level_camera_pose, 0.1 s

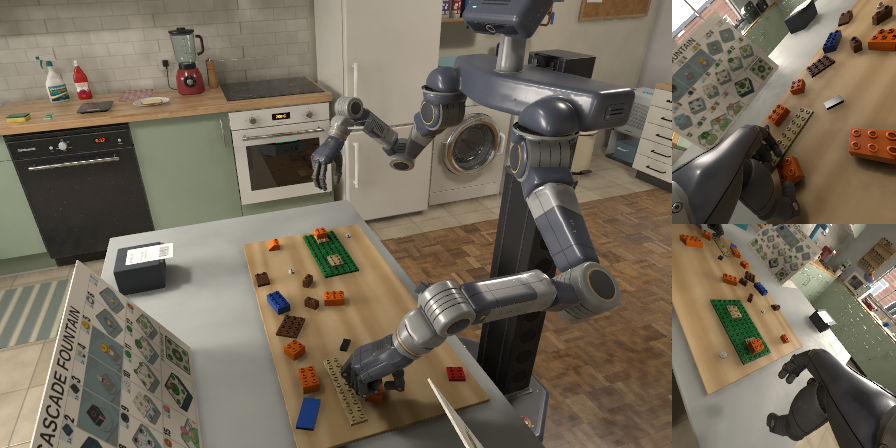R -35 567 1322, 1 100 0, -68 1 -74, 50, tips 15 14 124, 24 79 126, 7 79 125, -10 40 66, -21 39 59. L 49 674 604, 0 100 0, 100 0 -10, 22, tips 17 -21 107, 17 -72 108, 6 -44 74, -10 -40 66, -22 -39 60. Base. Camera 699, -1 47 88, 100 3 0
R491642581501600500432501426050t500500500i500500500m500500500r500500500l500500500 L512668401500600500600500490022t500500500i500500500m500500500r500500500l500500500 B500500500

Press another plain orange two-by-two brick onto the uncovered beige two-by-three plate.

Rr500500499 L512670401500600500599500490018t500498500i500505500l500500499
